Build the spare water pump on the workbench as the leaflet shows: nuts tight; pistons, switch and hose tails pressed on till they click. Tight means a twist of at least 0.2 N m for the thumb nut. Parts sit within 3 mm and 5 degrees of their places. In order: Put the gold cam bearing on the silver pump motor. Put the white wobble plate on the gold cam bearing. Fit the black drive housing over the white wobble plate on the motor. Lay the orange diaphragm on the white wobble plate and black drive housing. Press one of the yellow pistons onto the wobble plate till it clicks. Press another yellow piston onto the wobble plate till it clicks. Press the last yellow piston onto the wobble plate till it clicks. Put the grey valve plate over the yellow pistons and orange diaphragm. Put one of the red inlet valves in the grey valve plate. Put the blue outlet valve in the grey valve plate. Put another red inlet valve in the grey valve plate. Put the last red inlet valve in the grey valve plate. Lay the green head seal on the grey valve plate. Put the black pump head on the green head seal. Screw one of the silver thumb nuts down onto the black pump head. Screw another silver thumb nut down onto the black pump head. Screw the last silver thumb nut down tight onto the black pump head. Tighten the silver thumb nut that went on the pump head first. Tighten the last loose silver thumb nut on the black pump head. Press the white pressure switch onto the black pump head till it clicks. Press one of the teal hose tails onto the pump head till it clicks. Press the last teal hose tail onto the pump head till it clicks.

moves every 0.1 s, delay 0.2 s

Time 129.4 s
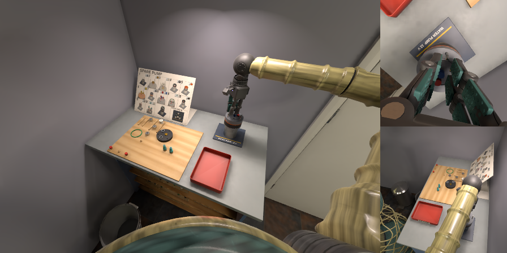C544 R555615399500600500482500598018e651556326 E487543

R440501491500501499500e466486530
R441505491500502500500e464490530
R443509490500502501500e463492529
R444511491500502501500e462494528
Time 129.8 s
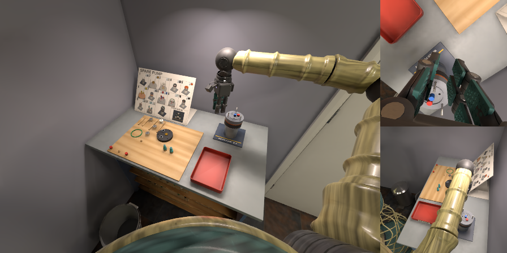C544 R534611396501600500484500599024e641550336 E487543

R443513491500502500500e459495528
R443513491500503500500e456495527
R444513491500503501500e455496525
R445513491500502501500e456498523
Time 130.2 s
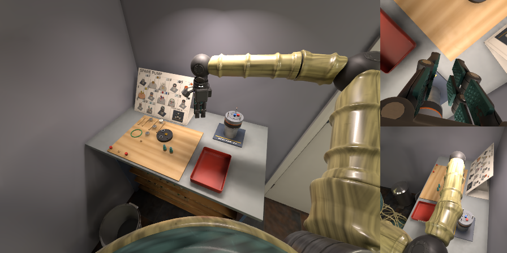C544 R509616392501600500487501599024e623546348 E487543

R445513490501502501500e454500522
R445514491501503501500e452500520
R445513491500503501500e451501518
R444513491500503500500e449502517
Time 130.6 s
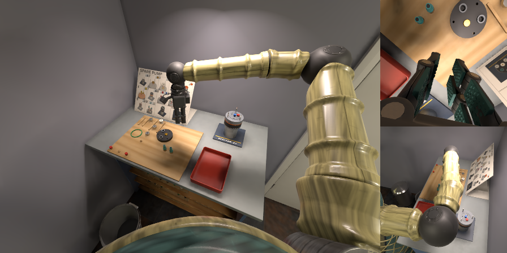C544 R485622388501600500491500600024e603545359 E487543

R444513492e448504515
R444513491500502501500e448504512
R445513491500503501500e448506510
R445513491501503501500e447506508
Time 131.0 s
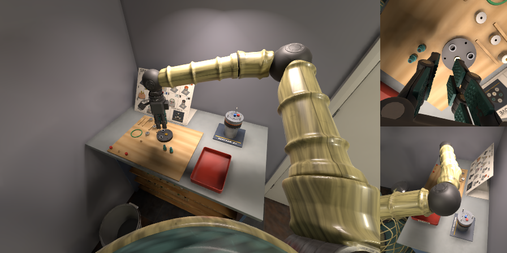C544 R461628384501600499494501600024e580546366 E487543

R445513491501503501500e447506505
R444514491e446509503
R445513492500502501500e447511501
R445512492501502501500e447511499
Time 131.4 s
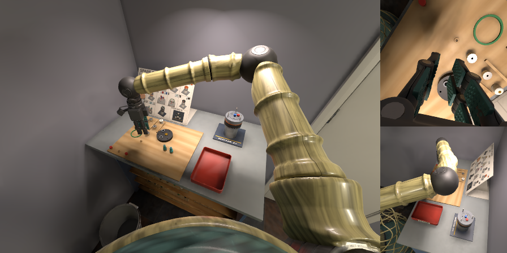C544 R438633380501600500499500600024e557548370 E487543

R445513491501502501500e446511496
R444514491501502500500e446512493
R447513492501502500500e450515492
R451511492500502501500e452512490
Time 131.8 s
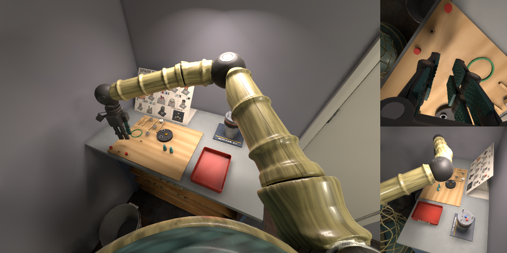C544 R414639376501600500502500600024e533553369 E487543

R460510494e460510490
R468508496501501501500e469509491
R479505498e480506494
R488503499e489505497
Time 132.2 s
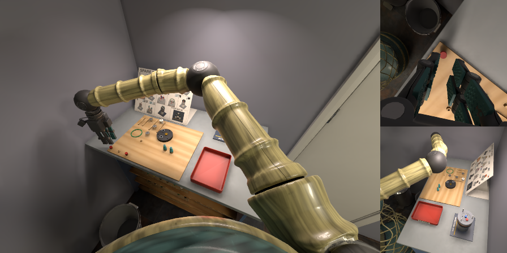C544 R394644373501600499504501600024e512558365 E487543

R495501500
hold
hold
hold
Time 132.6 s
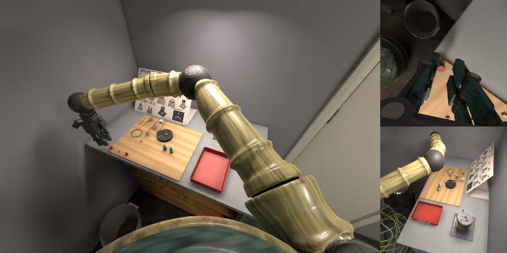C544 R389645372501600500504500600024e506561363 E487543

hold
hold
R501500501
hold
R501500500
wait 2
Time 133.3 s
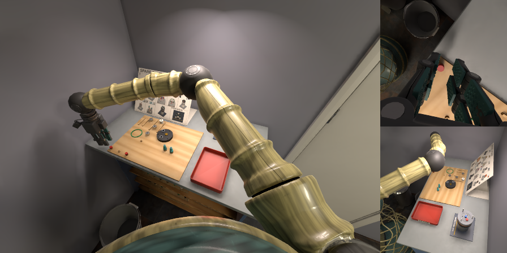C544 R389645372500600500504500600024e506561363 E487543

R499505500500502500500
R499510500500504500500
R499517500500506500500
R499521500500506500500e495511500
R499518499e498513501
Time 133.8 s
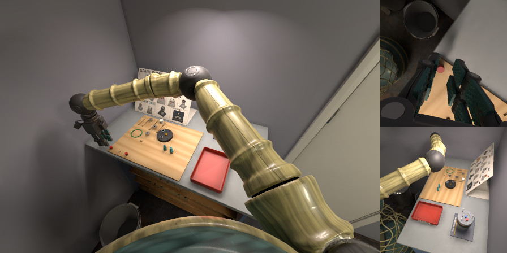C544 R389648372500600500507500600024e506561363 E487543

R499511499500501500500e499507500
R500504500e499502500
hold
hold
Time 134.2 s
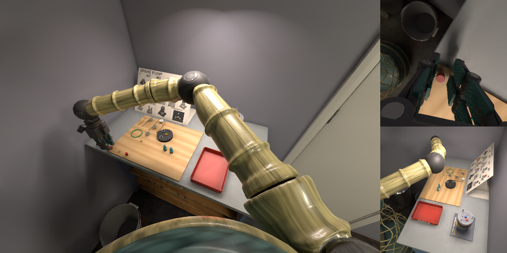C544 R389655372500600500513500599024e505565363 E487543

R500501500500500500486
hold
hold
hold
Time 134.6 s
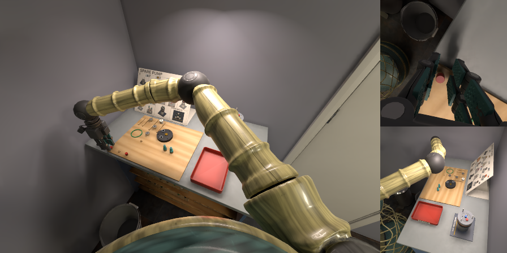C544 R389655372501600500513500599022e505566363 E487543

hold
R500500499500500500496
R500500499500500500505
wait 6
R500494499
R500486499
R501472500e506487500
